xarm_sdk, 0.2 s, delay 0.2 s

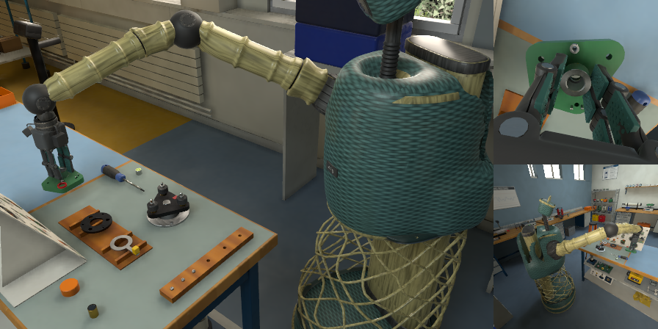R 948 -343 90, 0 0 -100, -77 -64 0, 33. Base. Camera 791 950 805, -28 -80 -53, -94 35 -3
arm.set_servo_cartesian([948.1, -342.8, 89.7, -180.0, -0.1, -50.1])
arm.set_gripper_position(249)
base.move(0.0, 0.0, 0.0)

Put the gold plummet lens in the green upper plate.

arm.set_servo_cartesian([881.0, -280.0, 114.6, -180.1, 0.1, -12.6])
arm.set_gripper_position(0)
